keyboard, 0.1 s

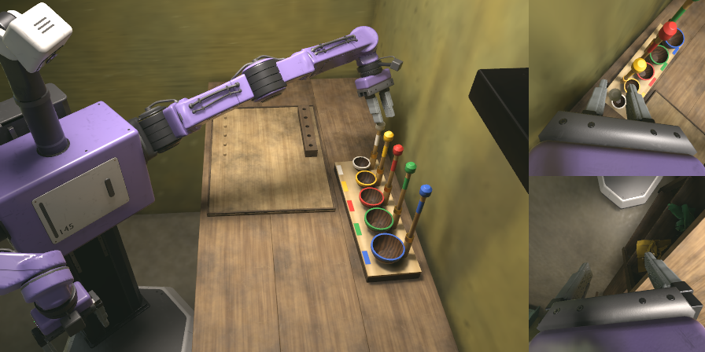R -369 876 443, 0 100 0, 73 0 68, 94. L 337 817 1077, 33 82 -47, -82 0 -58, 36. Base. Camera 1058, 0 70 71, 100 0 0

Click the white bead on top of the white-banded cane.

L> a1 f8 w1
